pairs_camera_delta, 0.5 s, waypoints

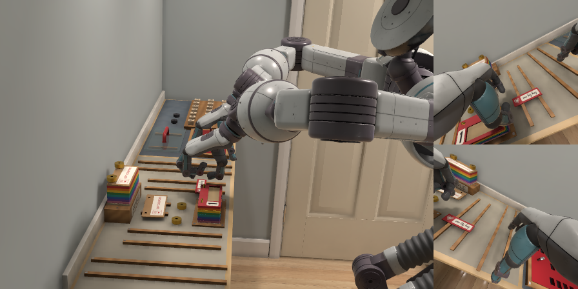R -20 32 1726, -4 98 21, -100 -5 4, 84, tips 21 -14 152, 21 128 153, 8 55 93. L -44 97 1522, -5 88 47, 100 6 -2, 16, tips 24 -32 133, 25 -84 135, 8 -54 92. Base. Camera 681, 4 -94 -35

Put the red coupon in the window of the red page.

R: position x=+0 y=+1 z=+0 grip=-1 thumb thumb_x=+0 thumb_y=+0 thumb_z=+0 index index_x=+0 index_y=+2 index_z=+0 middle middle_x=+0 middle_y=+0 middle_z=+0 | L: position x=-4 y=+24 z=+63 rotation rx=+0.3 ry=+0.7 rz=-0.2 grip=+1 thumb thumb_x=+0 thumb_y=+0 thumb_z=+0 index index_x=+0 index_y=+0 index_z=+0 middle middle_x=+0 middle_y=+0 middle_z=+0 | base forward=+0 left=+0 turn_left=+0.0
